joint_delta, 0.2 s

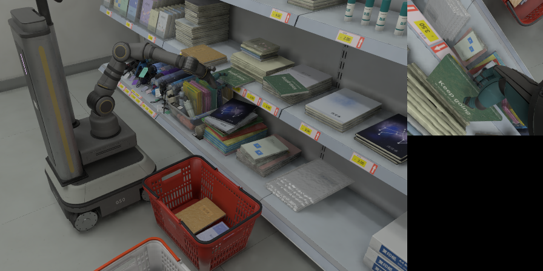R joints -5 29 -59 85 -106 -56 -79, 576 -281 618, 100 3 -3, -3 -8 -100, 27, tips 13 20 104, 18 59 105, 3 59 105. Torso joints 10. Base. Camera -433 -1525 1378, 48 68 -56, 82 -58 0

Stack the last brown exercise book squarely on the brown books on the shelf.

R471447465539442482508504t500498500i500502500m500502500
